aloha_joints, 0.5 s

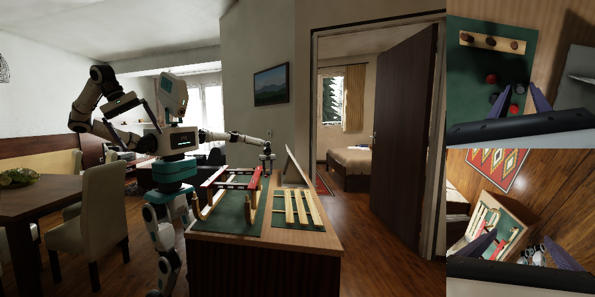R joints -6 115 33 79 -49 101 -129, 408 -435 445, 26 32 -91, -60 -69 -42, 128. L joints 75 74 -97 35 -75 74 -92, 358 738 28, 0 0 -100, 78 63 0, 48. Torso joints 386. Base. Camera 1106 -858 504, -60 79 -14, 80 60 -5
[1.311, 1.296, -1.690, 0.618, -1.303, 1.300, -1.601, 0.38, -0.099, 2.007, 0.581, 1.383, -0.862, 1.764, -2.253, 1.00, 0.386, 0.000, 0.000, 0.000]

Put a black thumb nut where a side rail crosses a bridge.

[1.311, 1.296, -1.690, 0.620, -1.304, 1.300, -1.600, 0.00, -0.099, 2.007, 0.581, 1.383, -0.862, 1.764, -2.253, 1.00, 0.386, 0.000, 0.000, 0.000]
